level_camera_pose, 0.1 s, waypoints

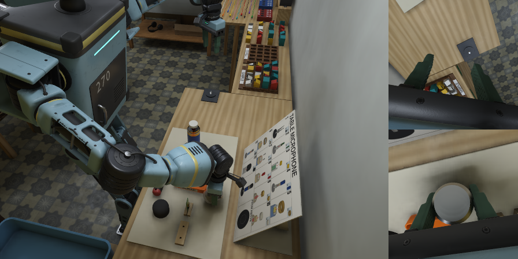R 66 845 497, 0 100 -2, -21 -2 -98, 52. L 63 524 1007, 2 100 0, -60 1 80, 62. Base. Camera 889, -1 71 70, 100 2 0
R516711374500600498479498402052 L516631502502600500440501580062 B500500500

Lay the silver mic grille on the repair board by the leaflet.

R516711374500600498480498402066 L516631502502600500441501580062
